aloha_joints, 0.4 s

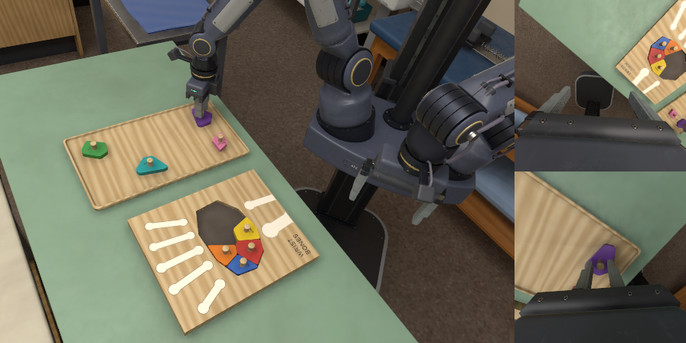R joints 34 18 -40 116 9 32 11, 178 -528 42, -1 0 -100, -100 -2 1, 26. L joints -40 38 -3 80 -15 75 43, 445 -38 240, 0 0 -100, 0 -100 0, 110. Torso joints 518. Base. Camera 946 -198 787, -64 -11 -76, -35 93 16
[-0.691, 0.666, -0.050, 1.391, -0.255, 1.310, 0.742, 1.00, 0.598, 0.309, -0.701, 2.018, 0.155, 0.557, 0.186, 0.24, 0.518, 0.000, 0.000, 0.000]

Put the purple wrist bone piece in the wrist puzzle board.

[-0.690, 0.666, -0.050, 1.391, -0.255, 1.310, 0.742, 1.00, 0.618, 0.325, -0.687, 2.020, 0.176, 0.540, 0.166, 0.00, 0.518, 0.000, 0.000, 0.000]
